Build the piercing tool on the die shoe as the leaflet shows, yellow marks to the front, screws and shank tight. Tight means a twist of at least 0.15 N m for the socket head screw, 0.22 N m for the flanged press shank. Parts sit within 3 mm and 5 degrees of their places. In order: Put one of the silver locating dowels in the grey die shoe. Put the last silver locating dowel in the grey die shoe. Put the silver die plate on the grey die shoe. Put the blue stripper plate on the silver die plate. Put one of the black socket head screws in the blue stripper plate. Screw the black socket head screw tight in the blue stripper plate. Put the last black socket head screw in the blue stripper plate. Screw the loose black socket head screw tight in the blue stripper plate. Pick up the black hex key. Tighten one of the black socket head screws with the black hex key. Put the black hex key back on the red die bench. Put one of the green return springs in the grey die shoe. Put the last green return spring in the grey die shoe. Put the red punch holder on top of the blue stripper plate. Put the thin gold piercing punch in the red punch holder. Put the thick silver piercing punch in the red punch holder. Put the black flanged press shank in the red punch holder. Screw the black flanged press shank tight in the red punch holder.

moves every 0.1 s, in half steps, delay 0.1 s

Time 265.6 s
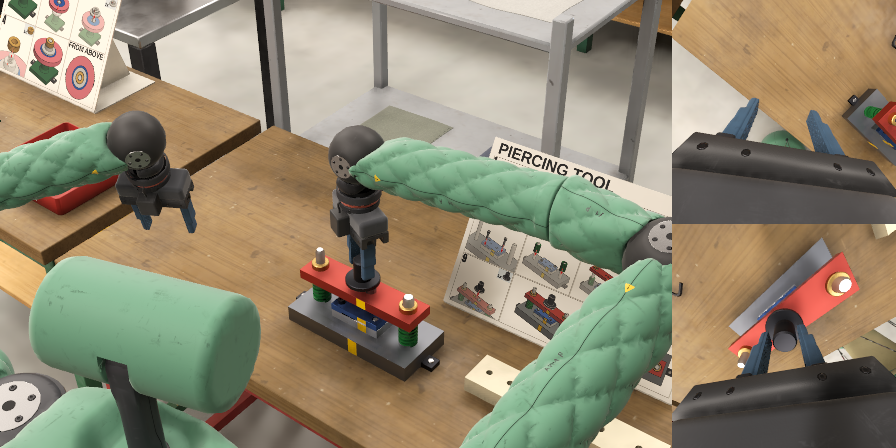C536 R499748565500600500549500413037e592683479 L419740586506596529598500482068e297719549

R500498496500386500500
R500498496500384500500
R500498498500386500500e501532512
R500498498500386500500
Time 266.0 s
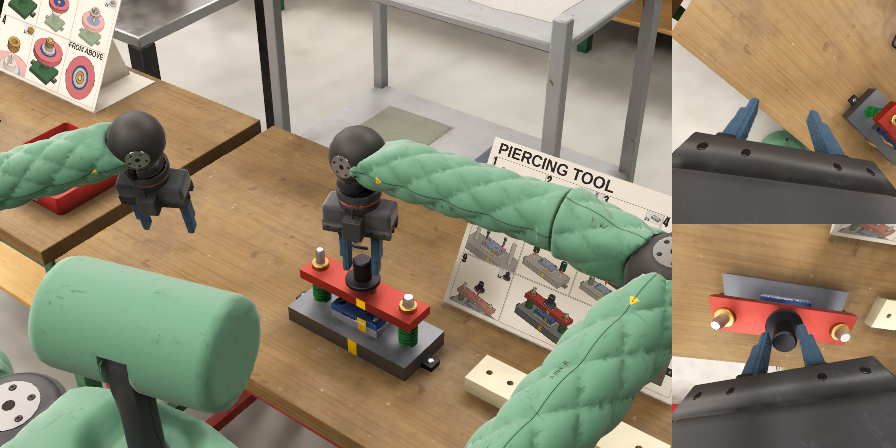C536 R499748564500600500597500478037e594690480 L419740586506596529598500482068e296719549

R500498498502384500500
R500498496500384500500
R500496496500388500500
R500498498500386500500e497528512
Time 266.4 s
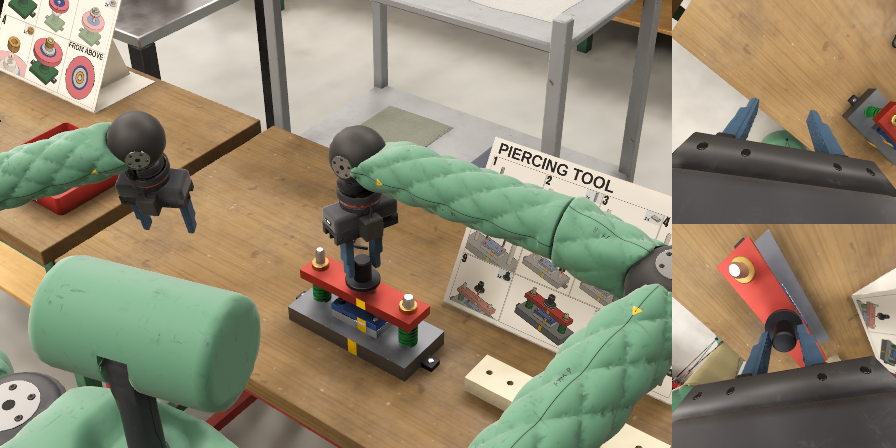C536 R499748564500600500582500558037e595696481 L419740586506596529598500482068e296718549

R500496498500386500500
R500496496500384500500
R500498496500384500500
R500498496500384500500
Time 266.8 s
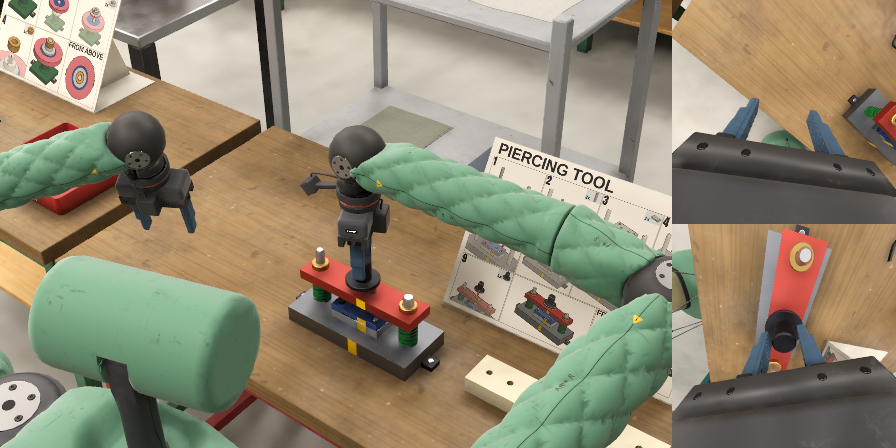C536 R499748564500600500512500599037e595701482 L419740586506596529598500482068e297719549

R500498498500388500500e495524511
R500498498500386500500
R500496496500384500500
R500498496500384500500
